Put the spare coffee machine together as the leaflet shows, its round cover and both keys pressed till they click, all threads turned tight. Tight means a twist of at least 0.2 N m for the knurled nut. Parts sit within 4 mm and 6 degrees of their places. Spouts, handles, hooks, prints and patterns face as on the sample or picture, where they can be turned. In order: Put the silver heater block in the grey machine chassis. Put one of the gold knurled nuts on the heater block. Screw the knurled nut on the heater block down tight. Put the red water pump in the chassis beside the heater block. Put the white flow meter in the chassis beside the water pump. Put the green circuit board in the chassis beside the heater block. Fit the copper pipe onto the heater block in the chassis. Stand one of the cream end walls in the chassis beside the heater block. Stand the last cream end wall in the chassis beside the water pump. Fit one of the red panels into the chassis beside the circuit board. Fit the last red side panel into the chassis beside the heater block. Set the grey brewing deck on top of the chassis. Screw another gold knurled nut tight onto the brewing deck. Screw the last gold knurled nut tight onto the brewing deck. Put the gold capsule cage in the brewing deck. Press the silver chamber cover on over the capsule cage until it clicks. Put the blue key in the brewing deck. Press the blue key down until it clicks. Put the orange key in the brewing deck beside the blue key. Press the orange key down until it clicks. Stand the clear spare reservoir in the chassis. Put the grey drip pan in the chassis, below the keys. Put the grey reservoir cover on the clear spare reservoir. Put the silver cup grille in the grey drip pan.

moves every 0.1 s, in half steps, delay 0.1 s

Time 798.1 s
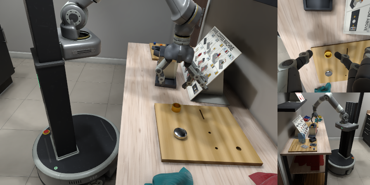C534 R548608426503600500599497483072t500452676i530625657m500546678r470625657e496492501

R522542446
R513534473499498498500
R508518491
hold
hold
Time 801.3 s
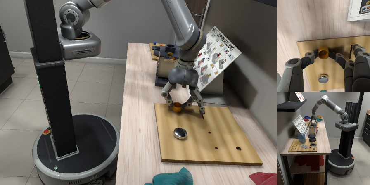C534 R553624416504600500599496487032t500471675i530599675m500526677r470597675e507504488

R500434552i500498501r500498501
R500428577
R498428589
R500430595
R500432598
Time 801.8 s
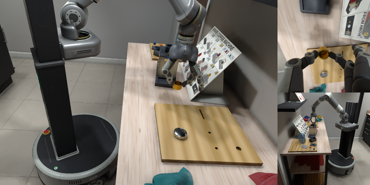C534 R553605434504600499599496487032t500471675i530597676m500526677r470595676e497492502

R500436601e443462560
R500438603e442466555
R501442608e440468547
R498448608e440472541
R499456609501498502500
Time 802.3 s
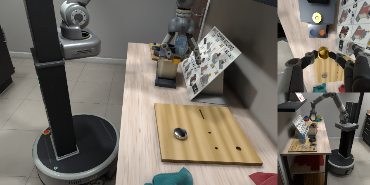C534 R553588463504600499599496487032t500471675i530597676m500526677r470595676e479481517

R500462613
R502466615
R500472613
R500486603
R501502587e484504530
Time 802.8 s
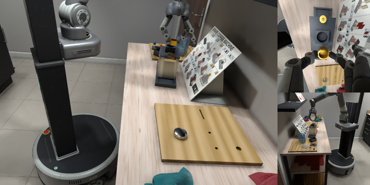C534 R552579494504600499599496488032t500471675i530597676m500526677r470595676e464475526

R501518550
R500528516
R499520498503500500500
hold
R500500500
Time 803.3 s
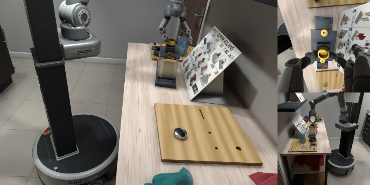C534 R552583503503600500599497488032t500471675i530597676m500526677r470595676e463477531

R500500500
hold
hold
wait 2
R500502500
R500506500
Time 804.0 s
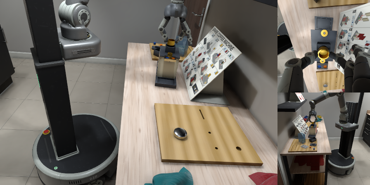C534 R552583503504600500599497488032t500471675i530597676m500526677r470595676e463476530

R499510498501500502500
R500510497
R502510499
R500510500
R500510500
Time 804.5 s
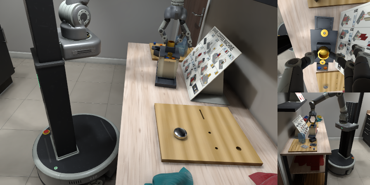C534 R552586503503600501599497488032t500471675i530597676m500526677r470595676e464477531

R500510500
R500508500
hold
hold
R500500500500500500500
